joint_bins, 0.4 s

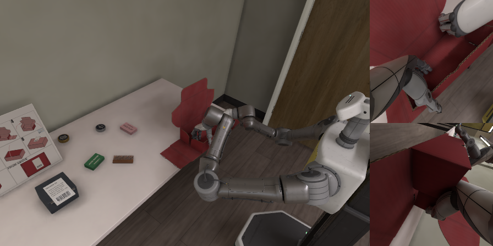R joints 31 26 -30 117 14 -57 -50, 713 -119 834, 91 -17 -37, 18 98 -2, 0, tips 17 42 133, 24 55 134, 6 55 135, -12 55 132. L joints 61 38 -47 111 60 -97 55, 621 75 815, -28 5 -96, -91 30 28, 97, tips 9 5 134, 25 -109 135, 7 -108 135, -11 -109 131. Torso joints 534. Base. Camera 182 1006 1748, 41 -66 -62, -81 -59 9

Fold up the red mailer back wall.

124 94 128 113 65 114 142 0 130 129 127 128 128 128 128 127 127 128 129 129 128 128 128 126 128 128 127 238 128 130 128 128 128 128 128 128 128 128 128 128 128 128 128 128
